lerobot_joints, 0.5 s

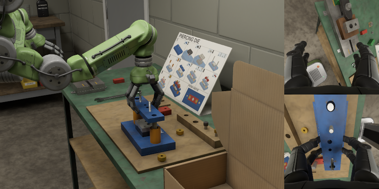R joints 0 -13 63 63 119 148 -57, 489 -200 132, -1 0 -100, -100 6 1, 49, tips 18 -32 146, 18 33 146, -18 33 146, -18 -32 146. L joints 71 -8 14 124 150 136 -132, 287 521 166, 44 21 -87, 86 -38 34, 126, tips 18 74 147, 18 -74 147, -18 -74 147, -18 74 147. Torso joints 811. Base. Camera 14 -1324 616, 36 87 -34, 92 -40 -4
{"right_j1.pos": 0.2, "right_j2.pos": -13.4, "right_j3.pos": 62.6, "right_j4.pos": 63.3, "right_j5.pos": 119.3, "right_j6.pos": 148.3, "right_j7.pos": -57.1, "right_grip.pos": 39, "right_thumb_x.pos": 18.4, "right_thumb_y.pos": -32.3, "right_thumb_z.pos": 146.4, "right_index_x.pos": 18.4, "right_index_y.pos": 33.2, "right_index_z.pos": 146.5, "right_middle_x.pos": -18.4, "right_middle_y.pos": 33.2, "right_middle_z.pos": 146.3, "right_ring_x.pos": -18.4, "right_ring_y.pos": -32.4, "right_ring_z.pos": 146.2, "left_j1.pos": 71.0, "left_j2.pos": -8.4, "left_j3.pos": 14.2, "left_j4.pos": 124.1, "left_j5.pos": 150.3, "left_j6.pos": 136.3, "left_j7.pos": -131.8, "left_grip.pos": 100, "left_thumb_x.pos": 18.4, "left_thumb_y.pos": 74.0, "left_thumb_z.pos": 146.6, "left_index_x.pos": 18.4, "left_index_y.pos": -74.1, "left_index_z.pos": 146.5, "left_middle_x.pos": -18.4, "left_middle_y.pos": -74.1, "left_middle_z.pos": 146.5, "left_ring_x.pos": -18.4, "left_ring_y.pos": 74.1, "left_ring_z.pos": 146.5, "t1.pos": 811.3, "forward.pos": 0.0, "left.pos": 0.0, "turn_left.pos": 0.0}

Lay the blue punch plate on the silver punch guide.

{"right_j1.pos": 0.3, "right_j2.pos": -12.3, "right_j3.pos": 58.5, "right_j4.pos": 65.0, "right_j5.pos": 121.9, "right_j6.pos": 145.0, "right_j7.pos": -54.5, "right_grip.pos": 28, "right_thumb_x.pos": 18.4, "right_thumb_y.pos": -6.0, "right_thumb_z.pos": 138.0, "right_index_x.pos": 18.4, "right_index_y.pos": -3.6, "right_index_z.pos": 132.7, "right_middle_x.pos": -18.4, "right_middle_y.pos": -3.9, "right_middle_z.pos": 132.7, "right_ring_x.pos": -18.4, "right_ring_y.pos": 3.4, "right_ring_z.pos": 133.1, "left_j1.pos": 71.2, "left_j2.pos": -8.4, "left_j3.pos": 14.1, "left_j4.pos": 124.1, "left_j5.pos": 150.5, "left_j6.pos": 136.2, "left_j7.pos": -131.9, "left_grip.pos": 100, "left_thumb_x.pos": 18.4, "left_thumb_y.pos": 74.0, "left_thumb_z.pos": 146.6, "left_index_x.pos": 18.4, "left_index_y.pos": -74.1, "left_index_z.pos": 146.5, "left_middle_x.pos": -18.4, "left_middle_y.pos": -74.1, "left_middle_z.pos": 146.5, "left_ring_x.pos": -18.4, "left_ring_y.pos": 74.1, "left_ring_z.pos": 146.5, "t1.pos": 811.8, "forward.pos": -0.1, "left.pos": 0.0, "turn_left.pos": 0.0}
